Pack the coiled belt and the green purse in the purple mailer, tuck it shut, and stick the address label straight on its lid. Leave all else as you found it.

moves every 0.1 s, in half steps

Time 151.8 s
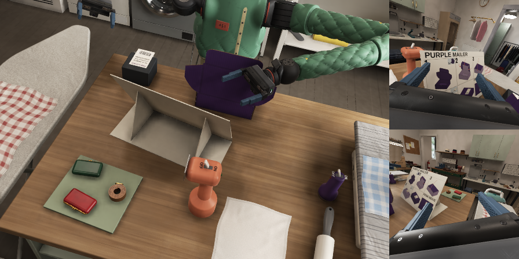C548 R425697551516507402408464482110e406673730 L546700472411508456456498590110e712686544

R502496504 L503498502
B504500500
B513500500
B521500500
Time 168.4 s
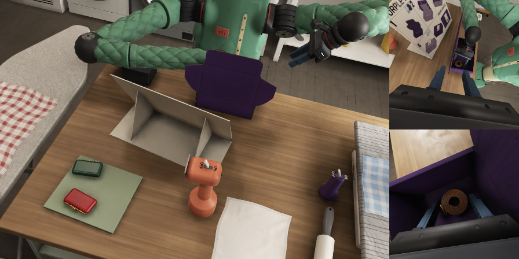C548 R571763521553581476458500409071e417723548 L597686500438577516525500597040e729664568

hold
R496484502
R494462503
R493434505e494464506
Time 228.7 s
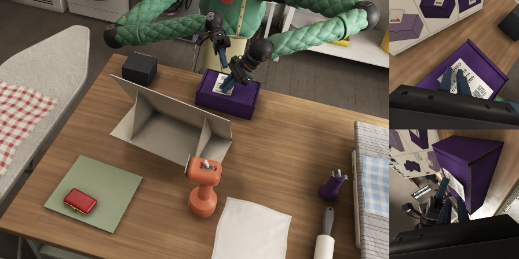C548 R552736548525541412514588545014e428762629 L549745521445582483470500595014e691687588

R498488511
hold
hold
R487486506500500500540 L501494510
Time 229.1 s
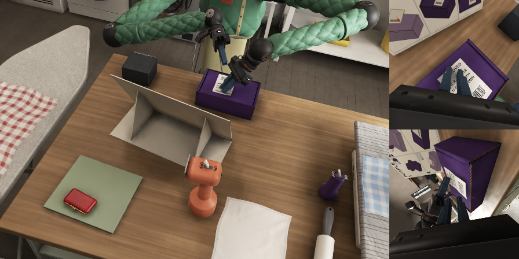C548 R552734550525541412514588545014e428762629 L549745521445582483470500595014e691687588

R472472512500500500540 L503488518
R463462515500500500540 L510488538
R459456518500500500538e470478524 L516494551498498499500
R458456520e465476528 L513508538
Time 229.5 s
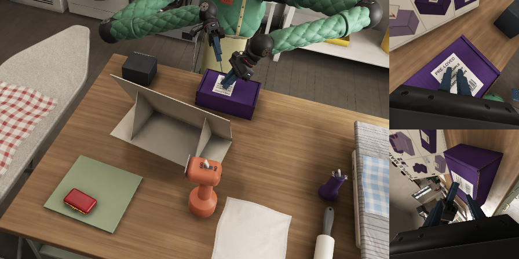C548 R544727553525541412514588545061e422757633 L550744528445582482469500595014e695685591

R455458518e466478531 L505514519
R457458514e469480528 L501512505
R458458512e472480528 L501506503
R467466513e473486526 L503498506
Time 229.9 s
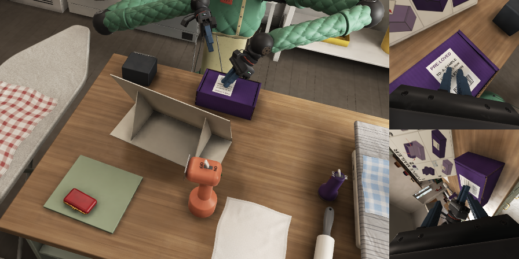C548 R534718556525541412514588545061e415751639 L551745530445582481469501595014e696685591

R478476510 L505488515
R489484507 L513488538
L518494552
L515508541e511504504
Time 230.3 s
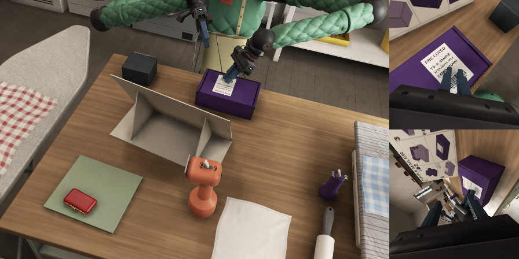C548 R531715557525541412514588545061e412749642 L553744537446582482469500595014e700683594

R502496501 L507516520e498508496
R500498500 L501514505e493512491
L501506503e492512490
L502494504e492508493
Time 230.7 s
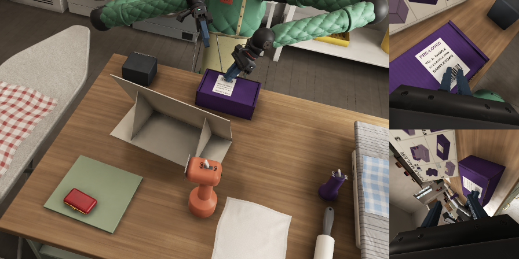C548 R531715557525541412514588545061e412749642 L554746539445582481469501595014e701683594

L505476503e495502497
L513444505e501490505
L521418508e511484513
L530404513e518484517
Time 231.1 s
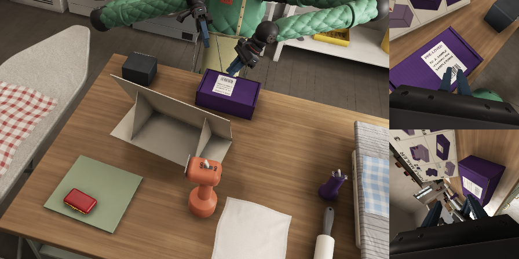C548 R531716557525541412514588545061e412749642 L556738540446582482469500595014e703679597

L536398514e520480521
L537408512e518482520
L535416511e517486519
L526442511e510494511
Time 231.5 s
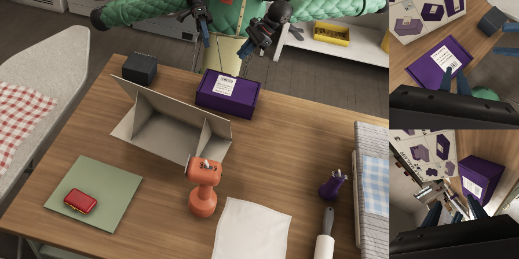C548 R531715557525541412514588545061e412749642 L564716543446582482469500595014e709674604

L517466507e502500501
L507482504e496502495
hold
hold
